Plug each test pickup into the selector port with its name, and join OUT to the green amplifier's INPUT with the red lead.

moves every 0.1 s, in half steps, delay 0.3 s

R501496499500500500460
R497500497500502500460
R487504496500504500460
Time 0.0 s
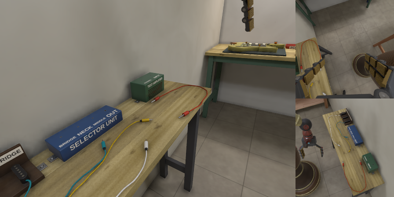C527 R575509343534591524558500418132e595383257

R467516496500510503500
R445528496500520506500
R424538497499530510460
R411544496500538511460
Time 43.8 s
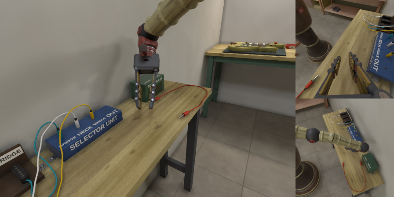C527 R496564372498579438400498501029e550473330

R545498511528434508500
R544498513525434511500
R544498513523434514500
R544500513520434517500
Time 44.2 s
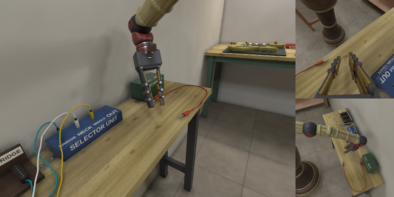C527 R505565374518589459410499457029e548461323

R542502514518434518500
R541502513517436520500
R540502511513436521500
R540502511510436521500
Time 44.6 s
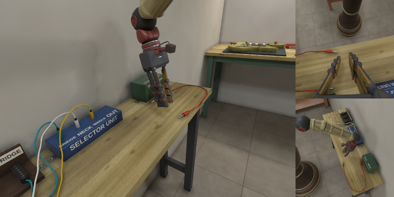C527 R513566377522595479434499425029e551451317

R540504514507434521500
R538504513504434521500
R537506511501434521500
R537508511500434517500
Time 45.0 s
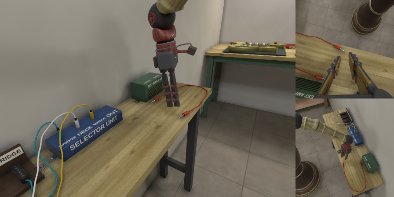C527 R522567381511599497480500402029e561439310

R537510511499434513500
R535512510499432507500
R533516507500434503500
R527518507500446500500
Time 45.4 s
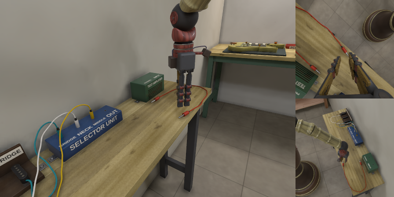C527 R529569383500600500521500402029e567436309

R521518504500460500500
R513514501500476500500
R507508499
R504502499501498499500
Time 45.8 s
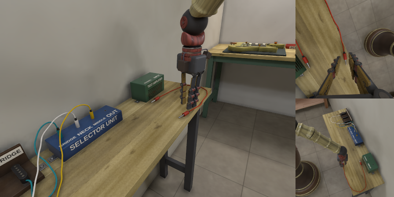C527 R535574385498600498561500421029e571438313

hold
hold
hold
R500502497
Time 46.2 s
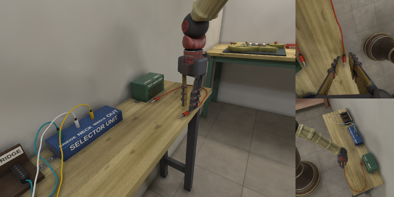C527 R536576386498600498565500424029e571439313

R500508500
R500518500
R500524500499498501500
R500526497
R500520500501500501500
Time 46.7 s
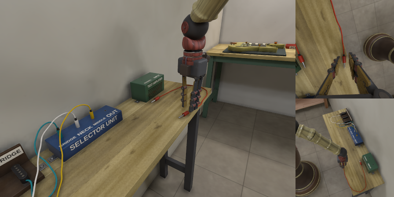C527 R536577386498600498565500424029e571440314

R501514499
R500508497
R501504496500500500471
hold
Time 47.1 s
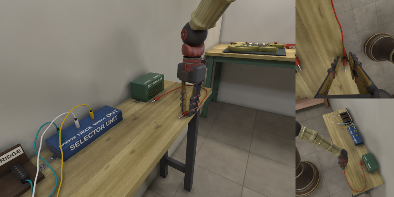C527 R535582386498600498565500424029e570444316

hold
hold
hold
hold
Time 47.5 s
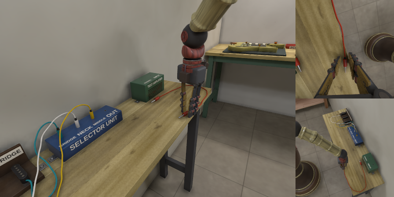C527 R535583386497600499565501424028e570445316

hold
hold
hold
hold
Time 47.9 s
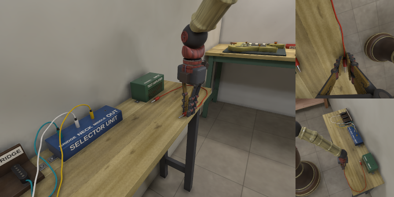C527 R535583386498600498565500424014e570445316

hold
hold
R500492500503496497500
R497482506506494494500
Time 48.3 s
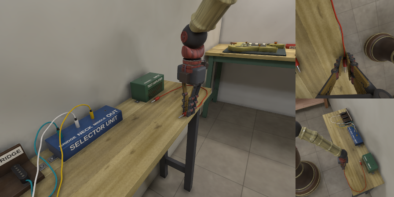C527 R535583386498600498565500424013e570445316

R492462517514488489500
R486444525521480482500
R477436537528474474500
R473438547532470470500
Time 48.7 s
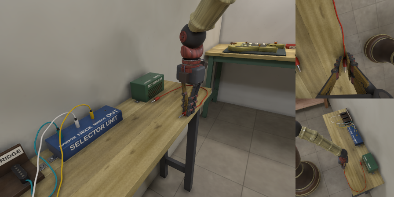C527 R535582387500600500567500425013e569444315

R468442555537470472500
R466446557540470474500
R465448558541468476500
R463448559542468477500
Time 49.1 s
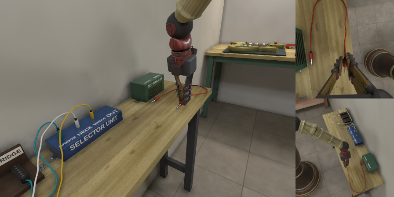C527 R531572394514597518578500438013e564440310

R463450559544468482500
R462452561545468483500
R462454561545468486500
R461456562547470487500
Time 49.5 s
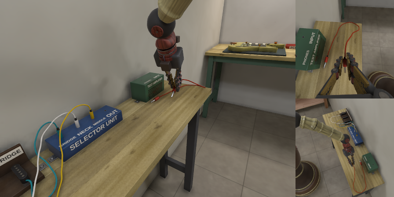C527 R523561408524583551591500458013e557442304

R461460559547468490500
R459462558547468493500
R461464557547468496500
R462466555548468497500
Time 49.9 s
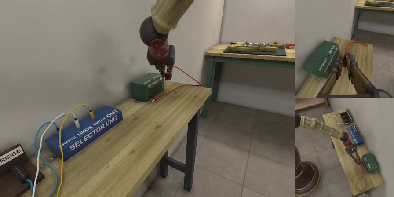C527 R516552422518561577598499478013e557451300

R465472552548468500500e510582513
R468478550547468504500
R469486542542470506500e504572533
R475492534537474506500
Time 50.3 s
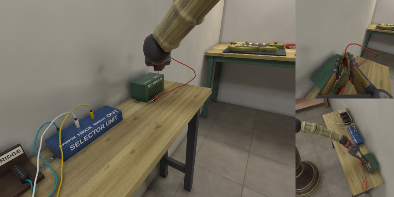C527 R508547432503537593600499497013e559462299

R482500521525482503500e496550533
R492506509514490503500e494536525
R499506501507494501500e490518521
R501510499
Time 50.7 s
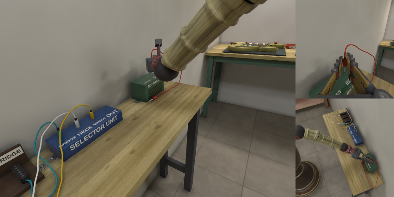C527 R501545443482507598598499518013e561478305

R501504499e492512514
R501504499
Re486500514
R503498497
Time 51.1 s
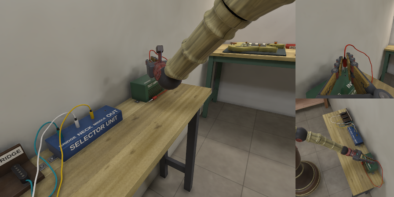C527 R500547444479502598598498521013e561480307

hold
Re489500511
R501496496
hold
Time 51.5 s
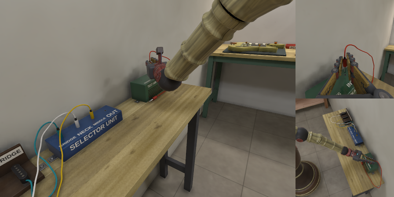C527 R501548444479503598598498521013e560479308

hold
hold
hold
hold
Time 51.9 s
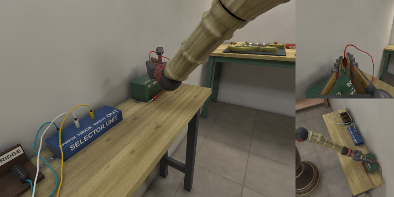C527 R501548444479503598598498521013e560479309

R503494497
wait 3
R501498499501500501500
R500502500
R500506500
R500506500503500500500e492518511
R501512499e489516514
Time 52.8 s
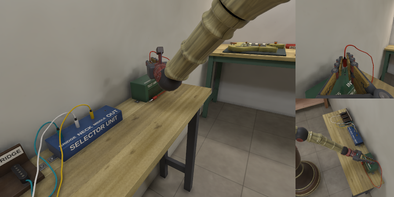C527 R501548444479502598598499521013e560480309

R503518497e487516516
R503520497500500500500e489516514
R501524496e487516516
R503524494497500500500e489516511
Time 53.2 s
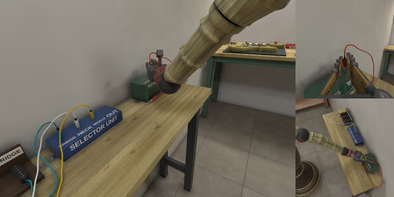C527 R500551444479501598598499521013e559481310

R504530493493500499500
R506534492493500499500
R508540489492500497500
R507548487
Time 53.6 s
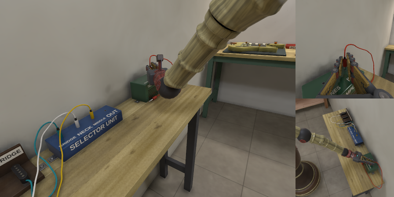C527 R501555445479501598598499521013e557483313

R508550486490500496500
R510542487
hold
R510536487
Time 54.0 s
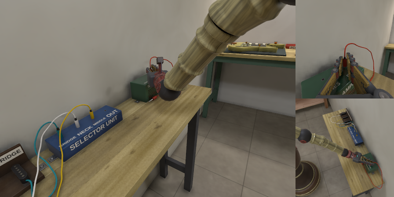C527 R501558444479502598598499521013e557485313

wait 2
R507526490493500499500
R504516493496500499500
R503508494499500499500
R500498497500500500500
R501494499
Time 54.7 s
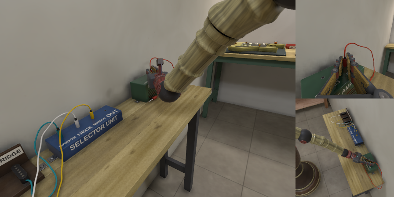C527 R500559444479502598598499521013e557486314

R501492499500500500500
hold
hold
hold
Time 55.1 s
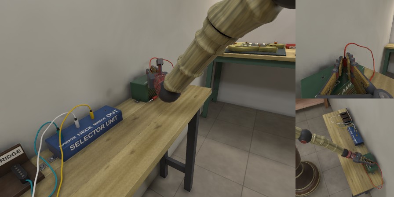C527 R500559445479502598598498521013e557485313

hold
hold
R501492496501500501515
hold
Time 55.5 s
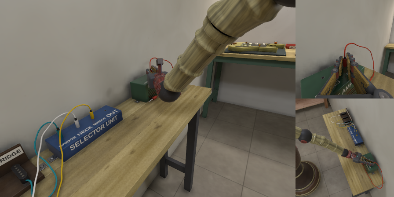C527 R500559445479502598598498521013e557484313

hold
hold
hold
hold
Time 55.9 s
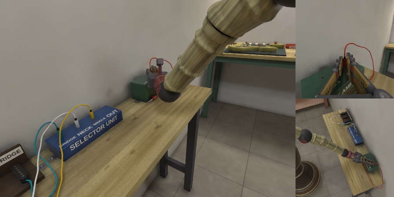C527 R500559445479502598598499521013e557484313

R501500499
hold
hold
hold
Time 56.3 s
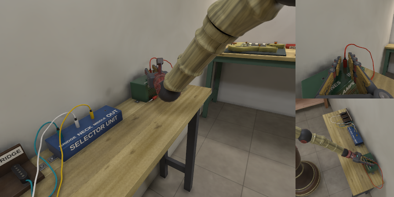C527 R500558444479502598598499521028e557484313

R506490486
R508482475496502499500
R514468455489506497500
R520456441480512497500
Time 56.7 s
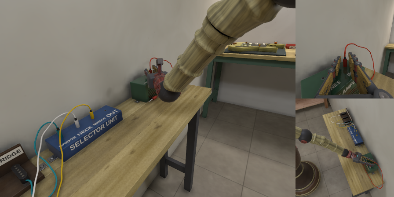C527 R500558445479502598598499521028e557485313

R527452433470518496500
R528454438460522494500
R527460448455524494500
R525466455452526497500
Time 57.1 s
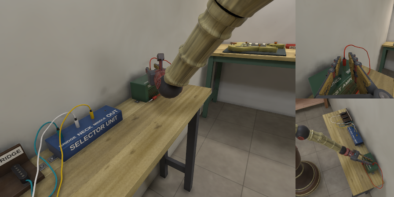C527 R503554437483509598599499517028e557472308

R525474463452526500500
R523476469451526502500
R523482474451526504500
R521482479452526506500
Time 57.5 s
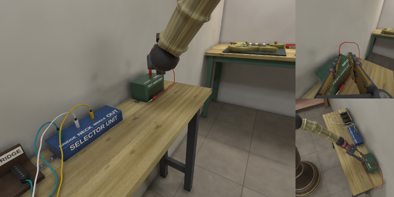C527 R508546426499537593600499502028e556448302

R523488480452526509500
R521490484453526510500
R521496487452526511500
R517500489452526514500
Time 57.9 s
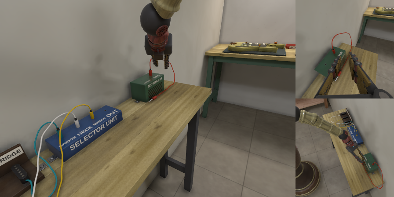C527 R513543420513568572598500482028e554427307

R517506491453526516500
R517510491456526518500
R516520493456526521500
R513526496458526523500
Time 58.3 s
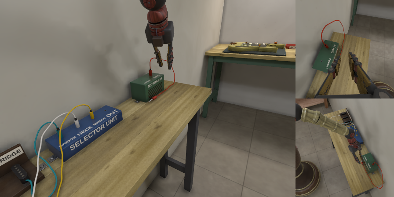C527 R517543418516589543593500464028e555425316

R511538497462522521500
R510546499469518520500
R507542499480512514500
R504528499492506509500
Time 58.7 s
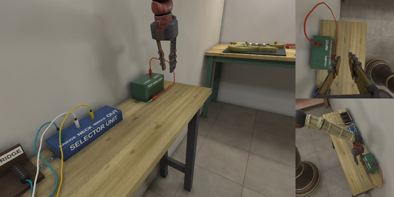C527 R519547417510598516587500450028e558430324

R501512496497502503500
hold
hold
hold
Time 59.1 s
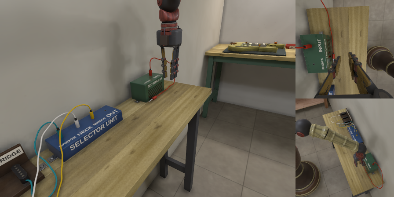C527 R521555418500600500582500442028e561440331

hold
hold
hold
hold
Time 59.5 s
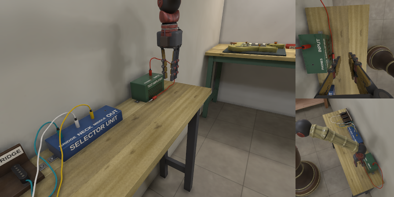C527 R521556418500600500581500442028e561441332

hold
B501497500
B502487500
R501498499 B505473500
B508459500
B510450500
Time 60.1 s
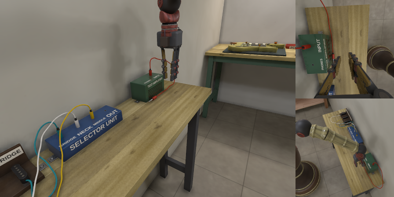C527 R521556418500600500581500442028e562441334

B510446500
B510449500
B509456500
B506468500
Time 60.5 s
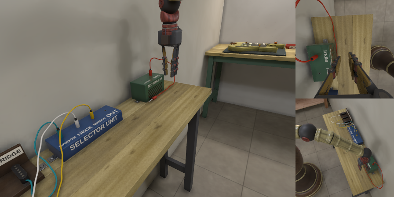C527 R523556433500600500581500442028e564442347

B503483500
hold
hold
hold
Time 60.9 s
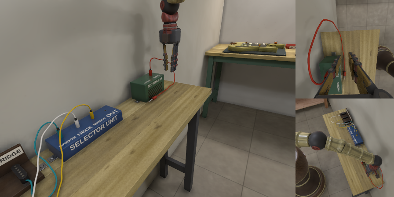C527 R525557452500600500581500442028e566440365

hold
hold
hold
hold
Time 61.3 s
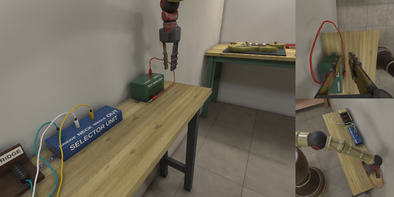C527 R525555451500600500582500442028e566440366

hold
R501510496
R500532497
R499560499
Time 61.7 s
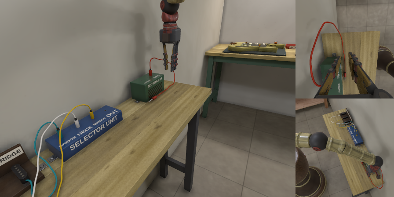C527 R526556452500600500581500442028e566441367

R496574501
R496580501
R497576500
R500562497
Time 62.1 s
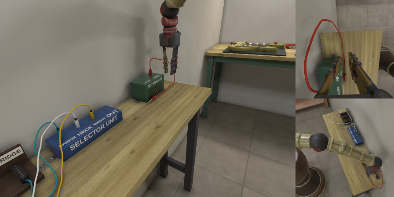C527 R525563452500600500581500442028e566445368

R501546496
R500526497
R501516496
hold
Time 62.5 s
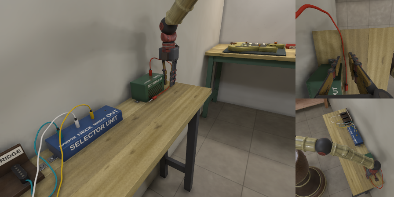C527 R524580453500600499581499442028e564459371

hold
R507504490
R516502482
R525500469
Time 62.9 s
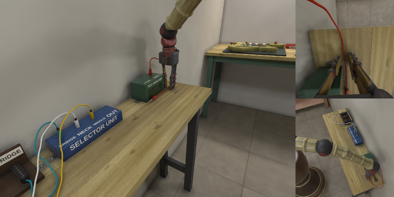C527 R524583453500600500581500442028e564460371

R532498459
R523498452
R507496448
R484496445
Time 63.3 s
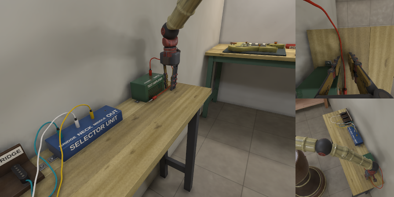C527 R527583450500600501581501442028e565454370

R472496443
R465496442
R467496442
R472496446
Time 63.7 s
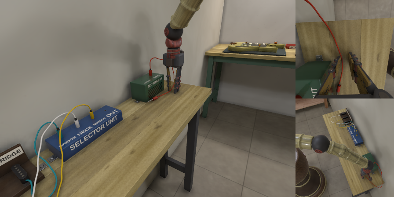C527 R528583441500600500581500442028e565449367

R476496451
R480496455
R484496462
R490490473
